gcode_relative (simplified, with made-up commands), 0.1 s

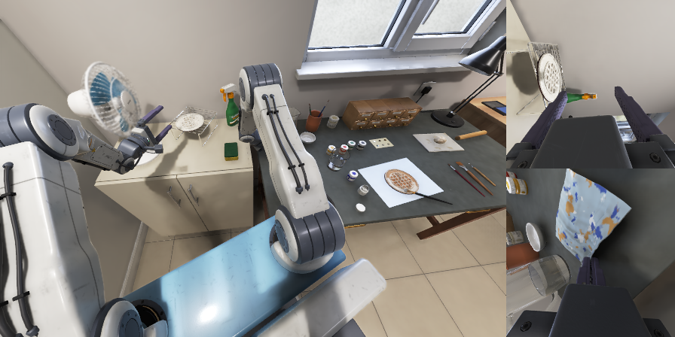R 730 -431 788, 5 -65 -76, 10 76 -64, 2. L 917 -2 1009, 70 -71 0, 0 0 100, 80. Camera 226 -36 1428, 55 -30 -78, -48 -88 0

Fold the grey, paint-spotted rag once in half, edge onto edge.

T1 G91 G1 X0.7 Y-0.1 Z-1.6 A0.7 B4.0 C5.0 S0.0
